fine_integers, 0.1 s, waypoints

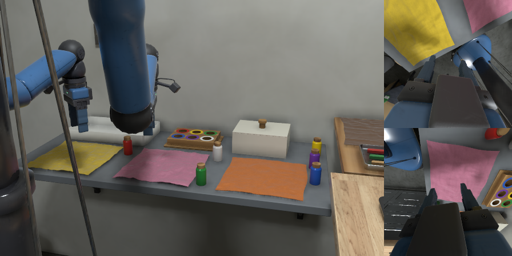R 504 -243 951, 0 0 -100, 100 -6 0, 60. L 508 -28 966, 0 0 -100, -86 -51 0, 60. Base. Camera -696 -308 1360, 94 -5 -33, -6 -100 -1
50354,-24339,95063,-22852,-21511,59,6003,50805,-2801,96577,-27272,15528,11,6002,0,0,0

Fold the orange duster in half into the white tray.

51375,-23477,95094,-21882,-22482,-12,6000,50557,-2896,96280,-26848,16251,19,6000,-1,0,0
